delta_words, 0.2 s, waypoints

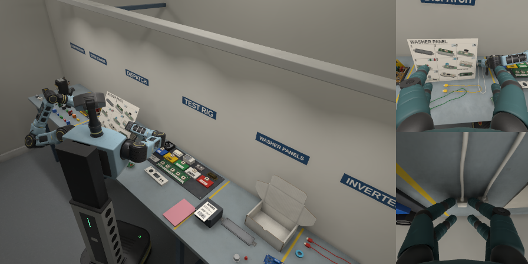R -338 1192 1599, 46 79 42, -67 0 74, 21, tips 19 -19 131, 19 18 131, -19 18 131, -19 -18 131. L -725 845 1512, 64 50 59, 69 -5 -72, 112, tips 19 66 131, 19 -66 131, -19 -66 131, -19 66 131. Base. Camera 1219, 3 57 82, 100 -5 0

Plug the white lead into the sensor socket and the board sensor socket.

R down 5 tipnear 1 tipleft 1 open 1t500500500i500500500m500500500r500499500 L right 1 B500500500
